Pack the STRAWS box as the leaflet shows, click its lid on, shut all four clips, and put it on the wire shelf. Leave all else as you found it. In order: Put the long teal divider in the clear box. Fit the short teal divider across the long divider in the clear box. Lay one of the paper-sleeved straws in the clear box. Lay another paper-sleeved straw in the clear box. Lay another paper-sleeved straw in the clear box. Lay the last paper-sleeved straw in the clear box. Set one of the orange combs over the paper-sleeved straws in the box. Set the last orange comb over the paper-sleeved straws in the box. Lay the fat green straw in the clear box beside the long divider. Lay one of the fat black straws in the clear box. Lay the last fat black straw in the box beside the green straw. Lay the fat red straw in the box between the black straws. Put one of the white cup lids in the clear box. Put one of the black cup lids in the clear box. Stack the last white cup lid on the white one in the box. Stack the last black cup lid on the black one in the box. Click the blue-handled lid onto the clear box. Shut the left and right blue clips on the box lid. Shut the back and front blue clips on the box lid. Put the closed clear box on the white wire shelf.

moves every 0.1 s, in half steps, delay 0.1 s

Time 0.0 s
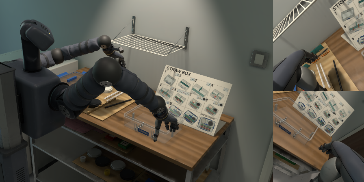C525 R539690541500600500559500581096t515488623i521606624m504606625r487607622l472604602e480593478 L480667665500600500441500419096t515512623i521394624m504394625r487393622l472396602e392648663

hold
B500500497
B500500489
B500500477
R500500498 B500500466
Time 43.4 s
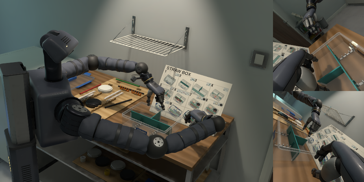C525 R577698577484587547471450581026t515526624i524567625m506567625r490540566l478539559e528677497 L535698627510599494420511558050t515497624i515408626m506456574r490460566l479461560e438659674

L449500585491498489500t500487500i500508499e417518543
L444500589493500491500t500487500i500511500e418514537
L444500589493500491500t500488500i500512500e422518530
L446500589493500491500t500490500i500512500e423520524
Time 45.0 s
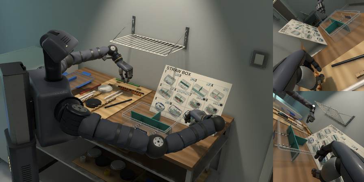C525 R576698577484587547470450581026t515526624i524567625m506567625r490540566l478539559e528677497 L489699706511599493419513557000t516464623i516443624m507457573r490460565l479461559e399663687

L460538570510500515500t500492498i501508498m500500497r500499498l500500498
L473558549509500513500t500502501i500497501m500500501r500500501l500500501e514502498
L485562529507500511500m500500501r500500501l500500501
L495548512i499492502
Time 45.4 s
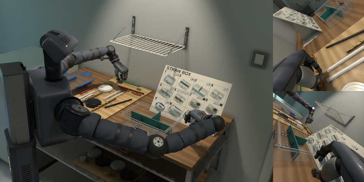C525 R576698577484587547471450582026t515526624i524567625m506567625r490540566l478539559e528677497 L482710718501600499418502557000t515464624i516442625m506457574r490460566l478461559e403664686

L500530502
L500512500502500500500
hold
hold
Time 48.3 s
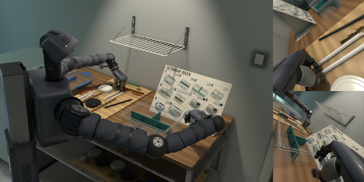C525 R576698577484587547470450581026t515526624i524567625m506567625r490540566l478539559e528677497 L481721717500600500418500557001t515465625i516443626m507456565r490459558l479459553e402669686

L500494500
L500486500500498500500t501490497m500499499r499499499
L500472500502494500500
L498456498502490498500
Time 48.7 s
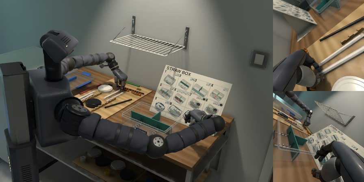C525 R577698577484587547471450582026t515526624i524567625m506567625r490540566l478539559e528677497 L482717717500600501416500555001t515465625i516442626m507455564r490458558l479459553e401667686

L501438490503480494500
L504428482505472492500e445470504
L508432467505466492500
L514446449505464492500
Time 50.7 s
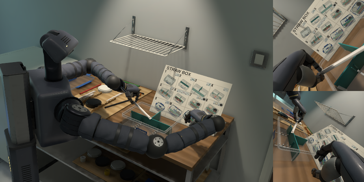C525 R577698577484587547471450582026t515526624i524567625m506567625r490540566l478539559e528677497 L509699626512594532429531437001t515465625i516442626m507455564r490458558l479459553e445663669

L524514424505468494500e599406402
L519522438505472494500e577418404
L512530463502480496500e548454431
L505530487500490498500e522482464
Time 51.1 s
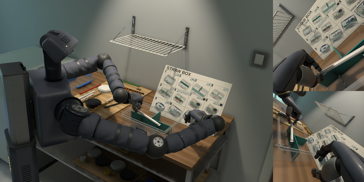C525 R577698577484587547471450581026t515526624i524567625m506567625r490540566l478539559e528677497 L512704615509592538442536427001t515465625i516442626m507455564r490458558l479459553e462647650

L500520498500496498500e510494483
Lt502490497
L498500500498500500500
hold
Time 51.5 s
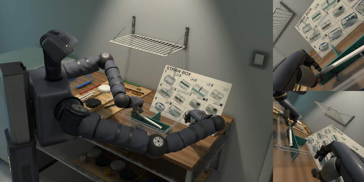C525 R576698577484587547470450581026t515526624i524567625m506567625r490540566l478539559e528677497 L512706615509592538444536426001t515464625i516442626m507455564r490458558l479459553e463646648

L500500500500500500500
L500506500506498499500e507496487
L498510498515498496500e515492473
L498514498521500494500e520494462
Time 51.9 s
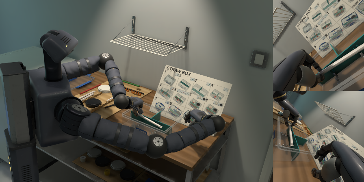C525 R576698577484587547470450582026t515526624i524567625m506567625r490540566l478539559e528677497 L512707615510590542445541427001t515464625i516442626m507455564r490458558l479459553e464645645

L498520498521500494500e521488458
L500520500516502500500e516492467
L504516502509502507500e508500485
Le503502494
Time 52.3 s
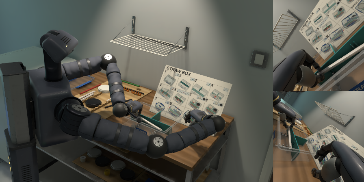C525 R576698577484587547470450581026t515526624i524567625m506567625r490540566l478539559e528677497 L512711615511584553444549433001t516464625i516442626m507455564r490458558l479459553e468644638

Lt501493498i501506498
Lt500498499i500502499
L496500498t500501500i500499500
Lt500502500i500498500
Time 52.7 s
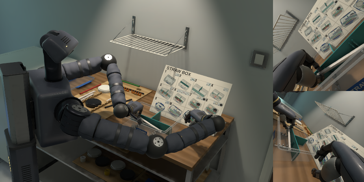C525 R576698577484587547470450581026t515526624i524567625m506567625r490540566l478539559e528677497 L512711615510584553444549433003t515466625i516441626m507455564r490458558l479459553e468644638

Lt500503500i499497500
Lt500504500i499496500
Lm500500502r500500502l500501502
Lm500503505
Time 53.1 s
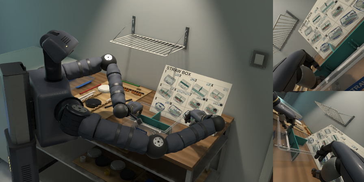C525 R576698577484587547470450581026t515526624i524567625m506567625r490540566l478539559e528677497 L512711615510584553444549433008t515469625i515437626m507455565r490458559l478460553e468644638

Lt500502499m500501504r500501506l500502505
L498494496t500501499
L497482488i500500499m500500502r500501505l501501504
L497468488m500500502r500500502e499474492
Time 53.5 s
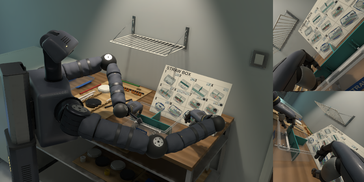C525 R576698577484587547471450581026t515526624i524567625m506567625r490540566l478539559e528677497 L512709614510584553444548433008t515470624i515437625m507457569r490460564l478461558e468644638

L499456494i500502499m499500506r500500502l501500502e495462493
L497454514498506504500t500498500i500502500e478442514
L490458539493516511500t501494499i501507499m500500501r500500499l500499499e455424541
L486470555488524517500t500499500i500501500m500500501r500500501l500499500e439436566
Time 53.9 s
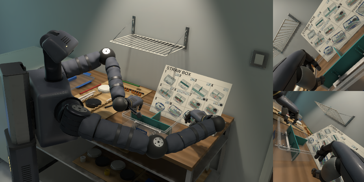C525 R577698577484587547471450581026t515526624i524567625m506567625r490540566l478539559e528677497 L511701617510586550438545436005t515468624i516440625m506457574r490459565l479461559e463631641

L484484557486526519500t500495499i500504499m500500498r500500499l500499499
L483492561486528519500t499501501i499497501m500500501r500500501l500500501
L483496569486528521500e412496593
L480498574486528521500
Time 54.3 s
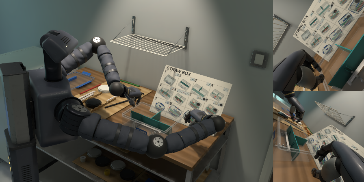C525 R577698577484587547471450581026t515526624i524567625m506567625r490540566l478539559e528677497 L507699630506592539420528446003t515467624i516440625m506457573r490459566l478461559e446626660

L480498576486528519500t500501500
L480498576486528519500
L480498578486528519500
L480498578486528519500e403510544
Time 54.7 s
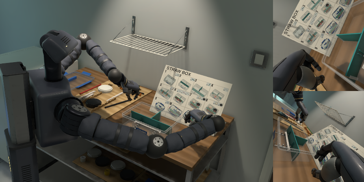C525 R576698577484587547471450581026t515526624i524567625m506567625r490540566l478539559e528677497 L503698647499596529408510463005t515467624i515439626m506457574r490459566l478461560e424628676

L480500578486528521500e414510533
L479498580486530515500e417518527
L477498582489532507500
L473500586490532499500
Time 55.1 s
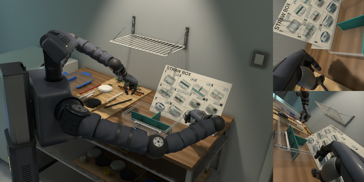C525 R577698577484587547471450581026t515526624i524567625m506567625r490540566l478539559e528677497 L498698664494598520401497484005t515468624i515439626m506457574r490459566l478461560e405632683

L472498590491532493500
L472500592491534489500
L472500592491534489500
L472502592491534489500
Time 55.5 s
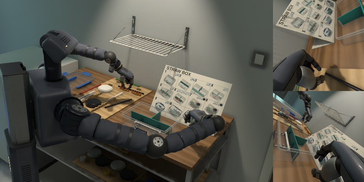C525 R576698577484587547470450581026t515526624i524567625m506567625r490540566l478539559e528677497 L493698683504599513400503509005t515468624i515439626m506457574r490459566l478461560e388642686

L472502592489536489500
L473508584489536489500
L476514574491536489500e506520503
L483524561494532497500
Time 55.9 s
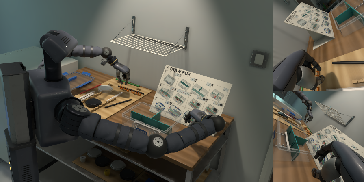C525 R576698577484587547470450582026t515526624i524567625m506567625r490540566l478539559e528677497 L487700702515599502407513534005t515468624i515439626m506457574r490459566l478461560e384649686

L491532545497530508500
L495540530500528516500
L498546520502524520500
L499542510502518518500
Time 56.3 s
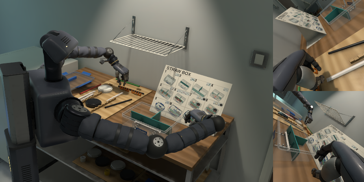C525 R576698577484587547470450582026t515526624i524567625m506567625r490540566l478539559e528677497 L486709709505600499415505552005t515468624i515439626m506457574r490459566l478461560e397651687

L500536502503510512500
L500522500
L500508500
L500502500500500500500
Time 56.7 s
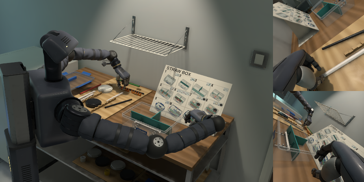C525 R576698577484587547470450582026t515526624i524567625m506567625r490540566l478539559e528677497 L485714710500600500417500556005t515468624i515439626m506457574r490459566l478461560e401653687

hold
hold
L498506498
L498516496
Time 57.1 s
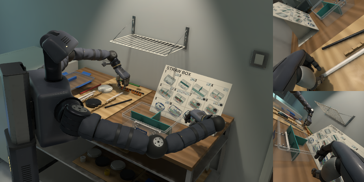C525 R576698577484587547470450581026t515526624i524567625m506567625r490540566l478539559e528677497 L485715709499600500417500556005t515468624i515439626m506457574r490459566l478461560e401653687

L499524494
L498526496502500498500
L498524498
L500520498
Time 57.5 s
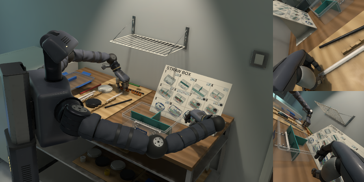C525 R576698577484587547470450581026t515526624i524567625m506567625r490540566l478539559e528677497 L485720709500600501417500556005t515468624i515439626m506457574r490459566l478461560e400655687

L502512500
L500506500
Li500499500
Li500501500
Lt500495500i500504500
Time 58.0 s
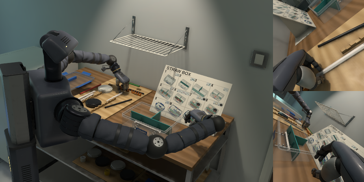C525 R576698577484587547470450581026t515526624i524567625m506567625r490540566l478539559e528677497 L485721709500600501417500556004t515468624i516440625m506457574r490459566l478461560e401656687

hold
Li501505500
Lt501498499i501504499
Lt501494498i501508497m500500498r500500498l501500498
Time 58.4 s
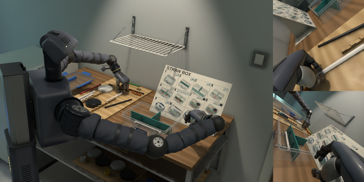C525 R576698577484587547470450581026t515526624i524567625m506567625r490540566l478539559e528677497 L486721708501600501417500556001t515465625i516441626m506457574r490459566l478461560e401656687

Lt501493498m500500497r500500497
Lt500492498i501509497l501500497
Lm500500497r500500497
Lm500500497r500500497l500500498
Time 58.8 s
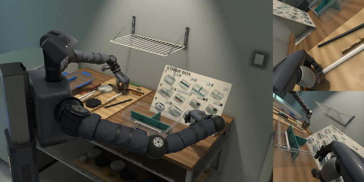C525 R576698577484587547471450581026t515526624i524567625m506567625r490540566l478539559e528677497 L486721709501600501417500556000t515465624i516442626m507457571r490459563l479461557e401656687

Lt501493498m500500497l500500498
Lm500500497r500500497l500500498
L498502500
L498500500m500500497r500499498l501499498
L498496502
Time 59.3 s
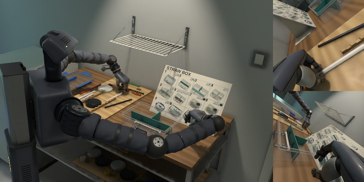C525 R576698577484587547470450581026t515526624i524567625m506567625r490540566l478539559e528677497 L485721709500600501417500556000t515465624i516442626m507456567r490459559l479460554e401656687

L498492500e502490500
L500478500498498500500m500499499r500499499l500499499
L500464500498494498500
L500448496496486496500
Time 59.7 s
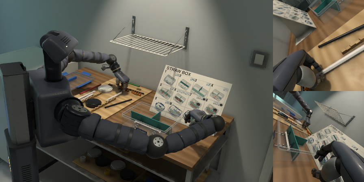C525 R577698577484587547470450581026t515526624i524567625m506567625r490540566l478539559e528677497 L485717709501600500416501554001t515465624i516442625m507456565r490458558l479459553e399654687

L499434490494476495500
L498432478494470495500
L498440464496466498500e448470496
L500454448498466504500
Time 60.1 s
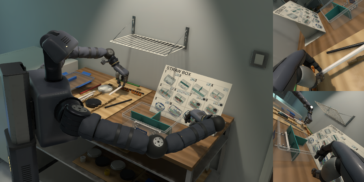C525 R576698577484587547470450581026t515526624i524567625m506567625r490540566l478539559e528677497 L485705705504600497408505538001t515465624i516442625m507455565r490458558l479459553e389648687

L502468430497466510500
L503482416499466512500
L504492408500466514500
L503498402500466514500
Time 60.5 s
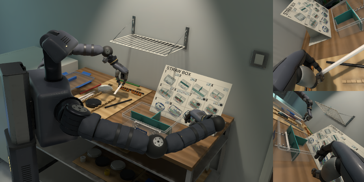C525 R576698577484587547471450581026t515526624i524567625m506567625r490540566l478539559e528677497 L485699689498600497401498514001t515465624i516442625m507455565r490458558l479459553e384643686

L503500400499466514500
L505500402499466514500
L506500404499464514500
L510500409500464514500
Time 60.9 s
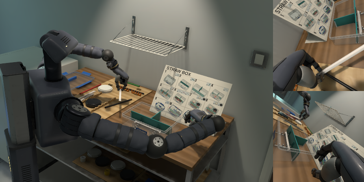C525 R576698577484587547470450581026t515526624i524567625m506567625r490540566l478539559e528677497 L485698667488599495401488488001t515465624i516442625m507455565r490458558l479459552e390637685

L511500413500466514500
L515500415499466514500
L519500414499466514500
L526502410500468514500
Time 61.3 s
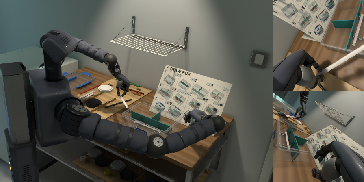C525 R576698577484587547470450582026t515526624i524567625m506567625r490540566l478539559e528677497 L488698648480598492410478463001t515465624i516442625m507455565r490458558l479459553e408628681

L532502407501468512500e608458451
L542500406499468512500e611462440
L550498411499468512500e612472432
L551502419500466514500
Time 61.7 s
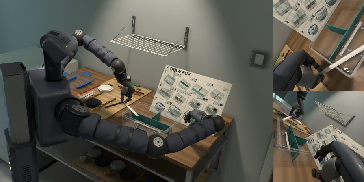C525 R576698577484587547470450582026t515526624i524567625m506567625r490540566l478539559e528677497 L495699628473595486424470443001t515465624i516442625m507455565r490458558l479459552e432621668

L550506431500466514500
L543514438499468512500
L538522446499472510500
L526528463501480508500
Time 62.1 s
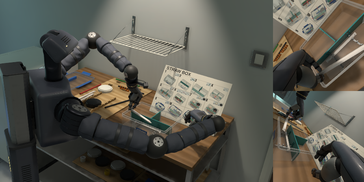C525 R577698577484587547471450582026t515526624i524567625m506567625r490540566l478539559e528677497 L505701612468592479443464426001t515465624i516442625m507455565r490458558l479459552e450622654

L512530483502488504500
L502524496e511506489
hold
hold
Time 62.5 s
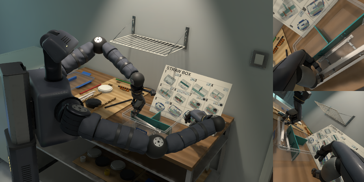C525 R576698577484587547470450582026t515526624i524567625m506567625r490540566l478539559e528677497 L508706608467592477451463421001t515465624i516442625m507455565r490458558l479459552e454624650

hold
L500500500498500502500
L500508502493498505500
L502518504489498511500
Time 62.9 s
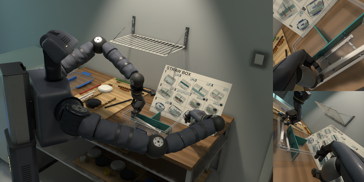C525 R576698577484587547470450581026t515526624i524567625m506567625r490540566l478539559e528677497 L508706608466591476451461422001t515465624i516442625m507455565r490458558l479459552e454625651

L504526504486498517500
L502530502486498519500
L500526498494496515500
L498518496503496512500
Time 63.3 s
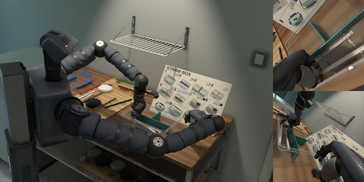C525 R577698577484587547471450582026t515526624i524567625m506567625r490540566l478539559e528677497 L508712609456584467458449425001t515465624i516442625m507455565r490458558l479459552e457632651

hold
Lt501494498i501505498
L500500502t500498500i500502500
L502500502t500501500i500499500
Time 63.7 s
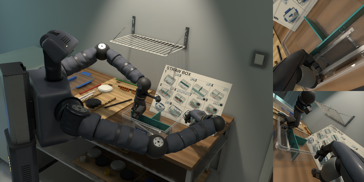C525 R576698577484587547471450581026t515526624i524567625m506567625r490540566l478539559e528677497 L507713608453582468461448424001t515465624i516442625m507455565r490458558l479459552e458633650

L502500502t500502500i500498500
Lt500503500i500497500
Lt500503500i499497500
Lm500500501r500500501l500500501
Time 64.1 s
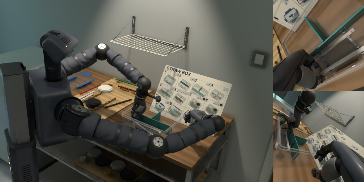C525 R576698577484587547471450581026t515526624i524567625m506567625r490540566l478539559e528677497 L508713608453582468461448424005t515467625i516440626m507455565r490458558l479459552e458633650

hold
L500498500t500502500
L506488503t500503500
L511476507
